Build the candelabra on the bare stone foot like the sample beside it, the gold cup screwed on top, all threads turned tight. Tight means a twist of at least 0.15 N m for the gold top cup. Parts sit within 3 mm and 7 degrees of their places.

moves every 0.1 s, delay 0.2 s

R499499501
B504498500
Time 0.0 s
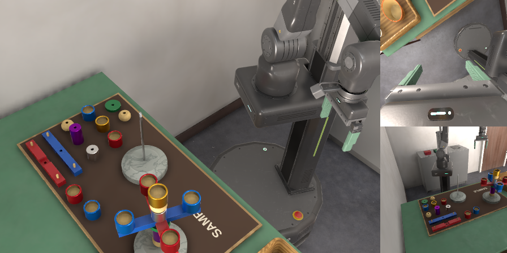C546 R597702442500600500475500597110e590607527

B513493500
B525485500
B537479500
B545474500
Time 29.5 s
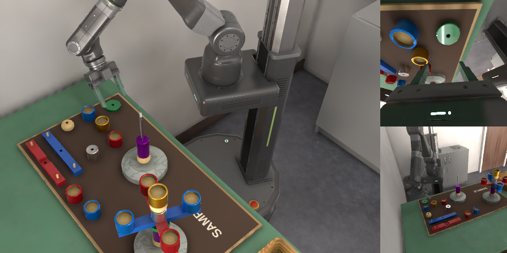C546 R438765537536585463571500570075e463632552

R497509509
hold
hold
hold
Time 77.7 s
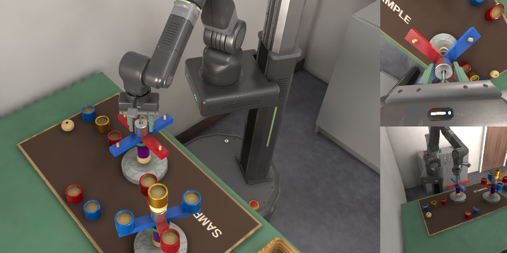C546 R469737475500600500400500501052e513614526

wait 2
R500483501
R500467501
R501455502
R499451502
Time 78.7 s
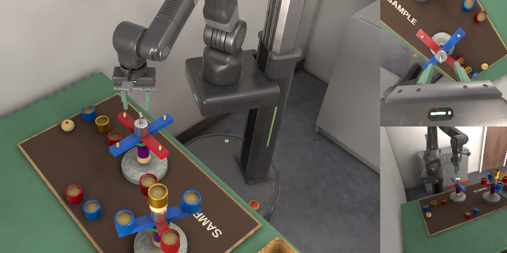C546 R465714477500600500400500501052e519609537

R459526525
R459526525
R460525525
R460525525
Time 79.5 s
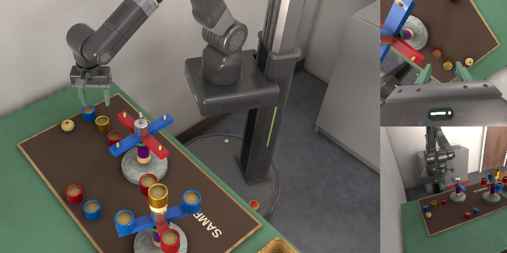C546 R430732498500600500400500501061e497617533

R461525525
R461526524
R464530522
R468535520
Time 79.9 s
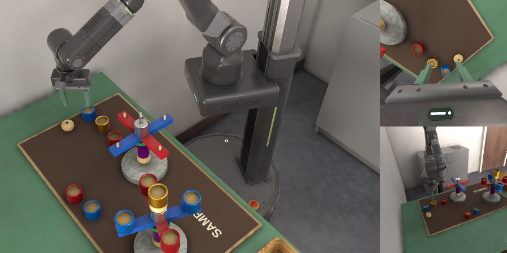C546 R412744508500600500400500501061e482625532

R475541515
R482544511
R490538507
R496528503
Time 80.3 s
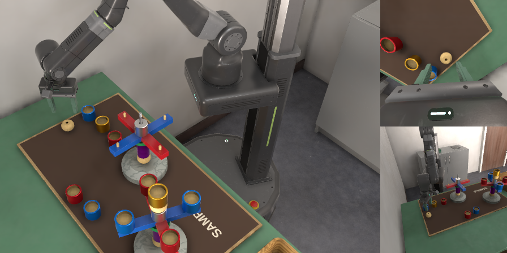C546 R399761516501600500400501501061e466636532

R500514501
hold
hold
hold
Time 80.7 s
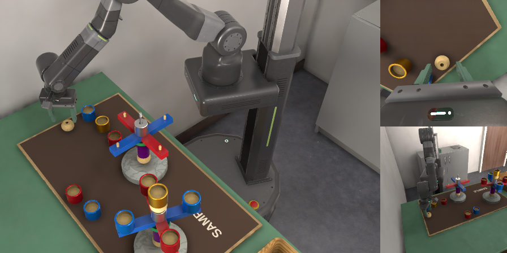C546 R397771517500600500400500501061e459645530

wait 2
R503509502
R504519504
R503523503
R502520502
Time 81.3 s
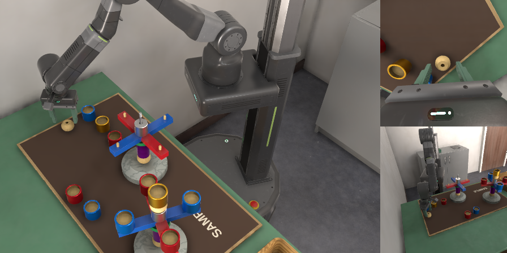C546 R398774518500600500400500501061e459645530

R501512501
hold
hold
R501499500500500500460
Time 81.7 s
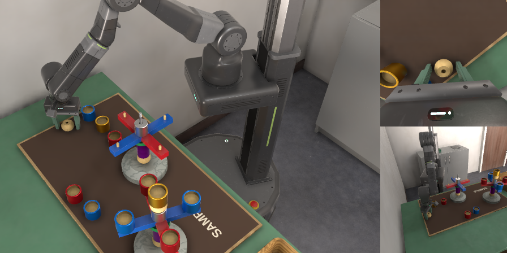C546 R398781518500600500400500501061e455650528

R501499500500500500460
R501499500500500500460
hold
R500499501500500500460
R500499501500500500490
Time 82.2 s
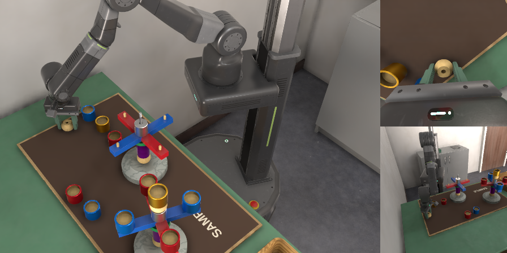C546 R398781518500600500400500501042e455650528

R501500501500500500490
R501500500500500500490
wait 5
R504485499499499500500
R508470497499498500500
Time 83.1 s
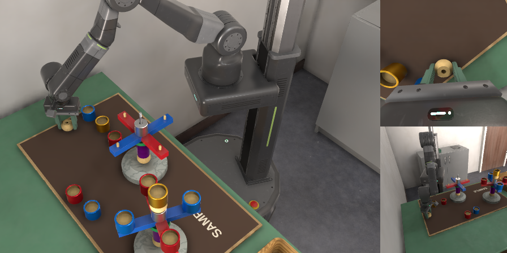C546 R398781518500600500400500501041e455650528

R515460492500497500500
R522459488501496500500
R527459484500494500500
R530461482500493500500
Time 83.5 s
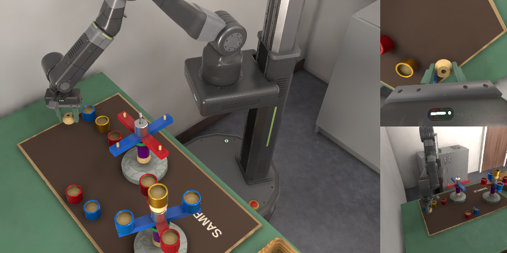C546 R403768516500600500400500498041e462642529

R532464482500493500500
R534466481500493500500
R535467480500493499500
R536468479500493499500
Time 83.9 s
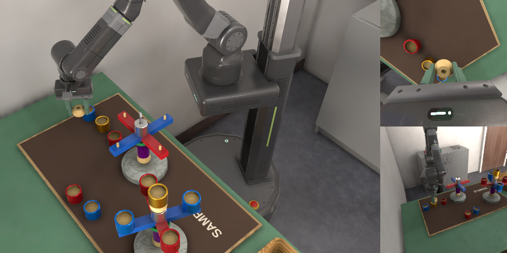C546 R416752508499600500401499487041e477629529

R536469479500493500500
R536469480500492500500
R536469480500492499500
R536470479499493499500
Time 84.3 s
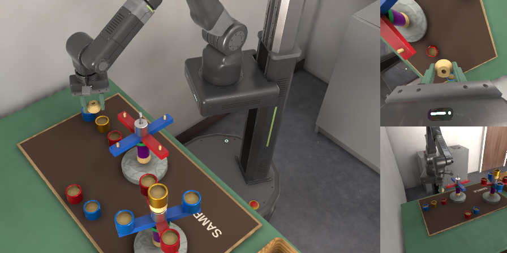C546 R432738498499600500403499477041e492620531

R536469479499493500500
R536469480500492500500
R536469480500492499500
R536471479500493499500
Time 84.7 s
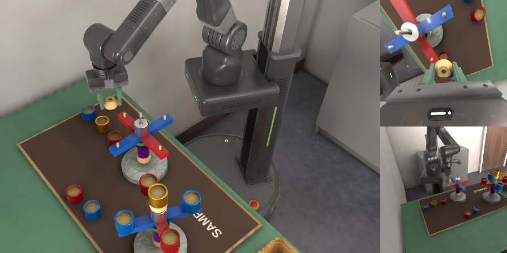C546 R447724488499600500406499465041e506613534

R538476479500492500500
R537484479500492500500
R525501486499495499500
R512515494499497499500
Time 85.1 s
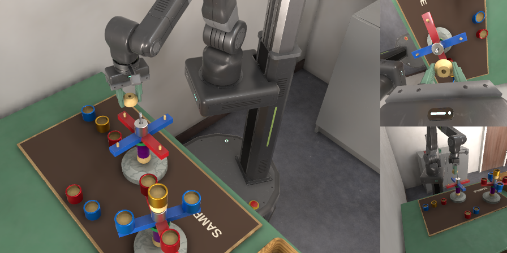C546 R464713479499600500411499454041e517609538

R503513498
R501504500500500500500
hold
R500499502
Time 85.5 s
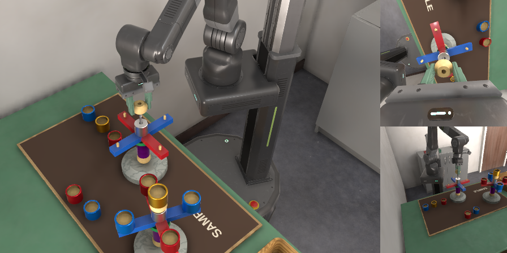C546 R469717475500600500413500451041e519610537

hold
hold
R500501501
R500503501501500501500
R500504501
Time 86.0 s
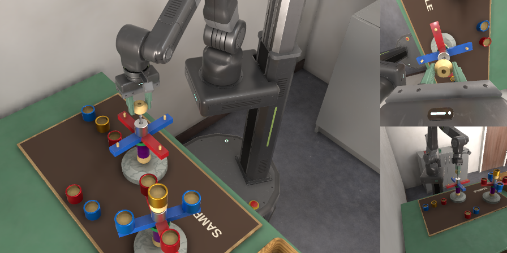C546 R469717476500600500413500451041e519610537

R500504501
R500504501
R500504501
R501503501
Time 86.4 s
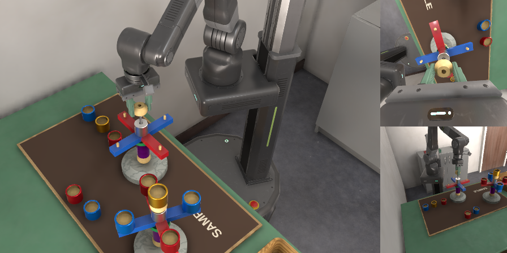C546 R469719476499600501413500451041e519610536

hold
R500500501
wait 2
R500511501
R500521501
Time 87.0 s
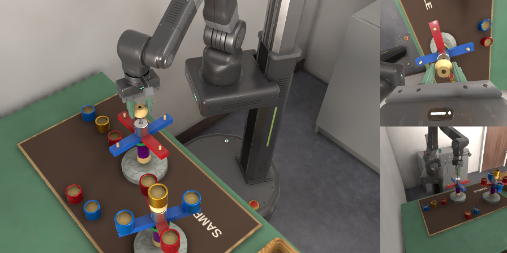C546 R469720475499600501413500451041e518610535

R500521501
R501514501500500500500
R501507502
hold
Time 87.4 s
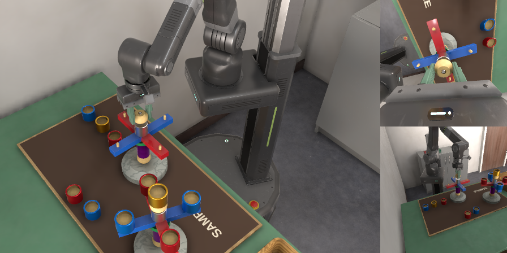C546 R469727475499600501413500451041e516612531

R500500501
hold
hold
R500500501500500500514
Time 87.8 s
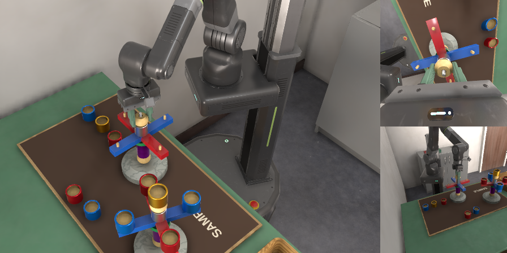C546 R469729476499600501413500451041e516612530

hold
hold
hold
hold
hold
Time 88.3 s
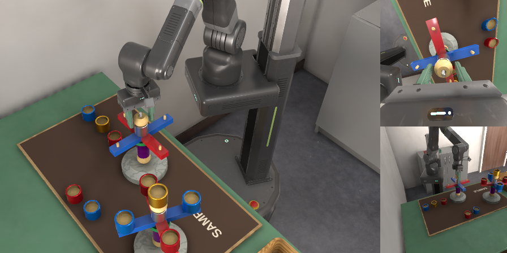C546 R469729475499600501413500451055e516612530

R500484501
R499469503
R492464511500499500500
R483472519500497500509
R476496526500495500500
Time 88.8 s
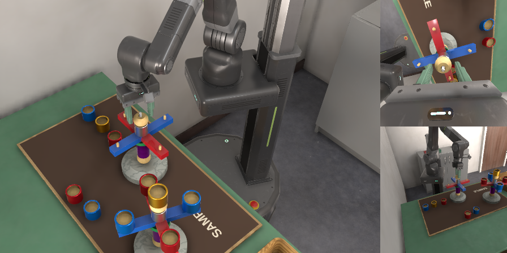C546 R468723476499600501413500451055e518611534

R472520530500495500500
R471533530500495500500
R472535530500495500500
R473534530500495500500
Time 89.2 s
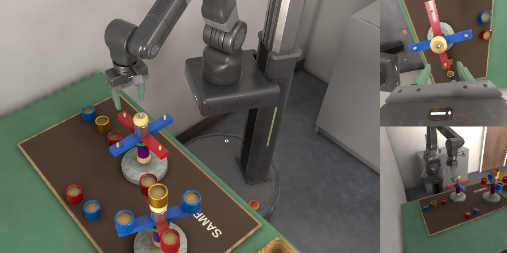C546 R459720486500600501416500446064e515610538

R473534530500495500500
R473535530500495500500
R474536529499495501500
R475536528499495501500
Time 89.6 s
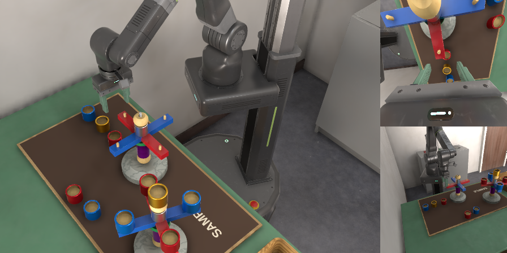C546 R446736499500600501421501439064e504614535

R476537527500495500500
R477539525500496500500
R480540522500496501500
R487534515
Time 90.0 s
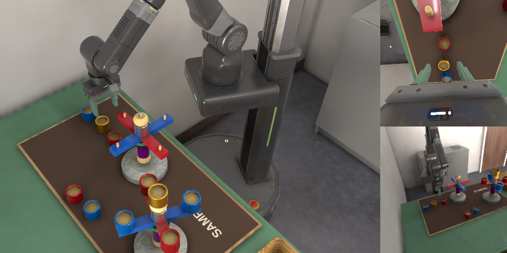C546 R435752511501600500426500433064e488621532

R493526508500499501500
R498514503
hold
R501499501
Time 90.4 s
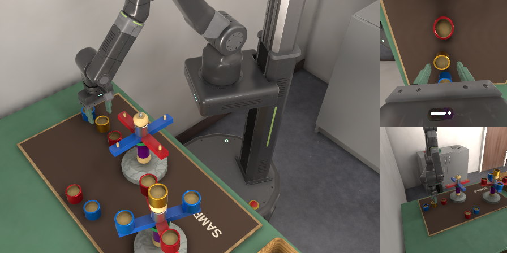C546 R428768518500600500428500430064e476630529

hold
R501501501
R503509502
R504517503
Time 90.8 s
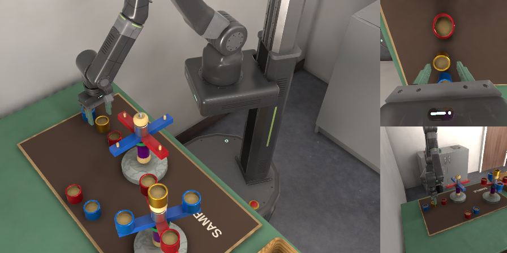C546 R428769518500600500428500430064e475631529

R503521503
R502520502
R501512501
hold
